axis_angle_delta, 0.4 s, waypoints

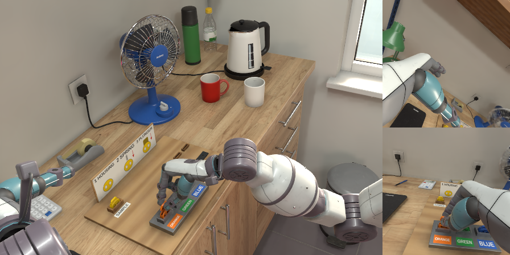R 754 -75 89, 37 35 -86, 91 -34 25, 0, tips 21 48 153, 24 68 156, 9 56 78. L 814 241 457, 31 -87 -37, -94 -34 1, 119, tips 21 13 152, 30 -130 154, 6 -130 154. Camera 357 549 873, 35 -72 -60, -92 -38 -8

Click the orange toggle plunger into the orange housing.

right position: 0.0 -0.1 -0.5; rotation: 0.87 0.49 0.01 0.7; thumb: 0.1 0.7 -0.2; index: 0.2 -0.7 -0.2; middle: 0.0 0.0 0.0
left position: 0.0 0.0 0.0
